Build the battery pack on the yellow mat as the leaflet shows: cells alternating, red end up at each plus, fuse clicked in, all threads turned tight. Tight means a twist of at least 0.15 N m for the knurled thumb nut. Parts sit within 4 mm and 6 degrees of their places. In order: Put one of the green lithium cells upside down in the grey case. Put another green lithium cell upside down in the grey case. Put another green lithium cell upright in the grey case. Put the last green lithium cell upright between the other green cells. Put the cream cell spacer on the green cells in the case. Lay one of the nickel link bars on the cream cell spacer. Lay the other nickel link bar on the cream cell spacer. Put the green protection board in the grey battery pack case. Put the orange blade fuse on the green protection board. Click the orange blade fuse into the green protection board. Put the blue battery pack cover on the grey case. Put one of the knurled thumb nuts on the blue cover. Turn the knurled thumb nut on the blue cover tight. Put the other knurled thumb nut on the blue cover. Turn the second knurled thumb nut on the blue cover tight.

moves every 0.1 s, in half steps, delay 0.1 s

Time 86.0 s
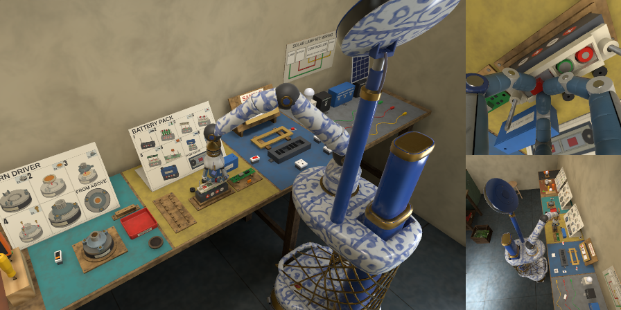C539 R481763539502600499412502547009t500482633i507504632m490506633e549656533

hold
hold
Rm504496497
R500498500
hold
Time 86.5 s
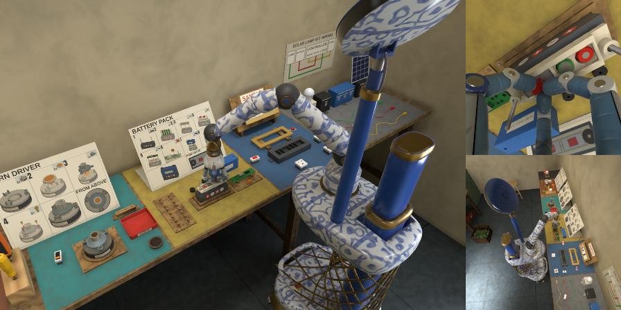C539 R481763539502600499412502547009t500482633i507504632m490507633e549656533

Rm504495497
hold
hold
R501500504500502500500
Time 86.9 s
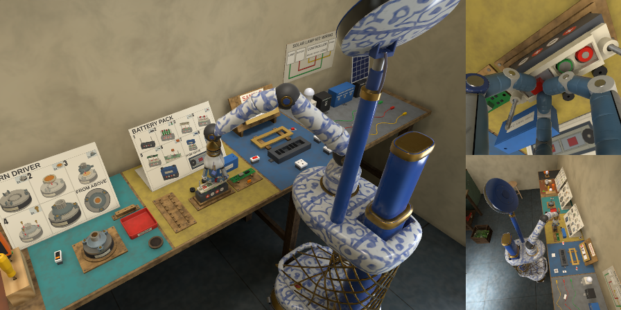C539 R481763539502600499412502547009t500482633i507504632m491507633e549656533

R502500506500504500500
Rm504494496
R501500502t500504497i498499499
hold
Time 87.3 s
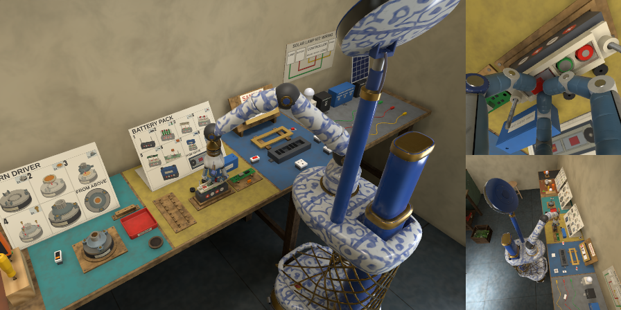C539 R481763540502600499413502549009t500482633i508504632m491507633e549656534

hold
R501500504500502500500
R500500506
hold
